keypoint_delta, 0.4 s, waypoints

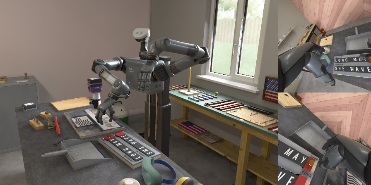R -193 535 1305, 0 100 -1, -82 -1 -57, 43, tips 17 17 124, 26 76 125, 6 76 125, -13 40 67. L 36 300 1236, 0 100 -1, 38 1 93, 96, tips 17 13 122, 29 -106 123, 6 -107 125, -18 -107 121. Base. Camera 674, 0 27 96, 100 -1 0

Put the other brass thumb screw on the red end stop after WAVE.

R398400512504499505498500497t500500500i500501500m500500500r500500499 L499499501500501499500501499 B500500500
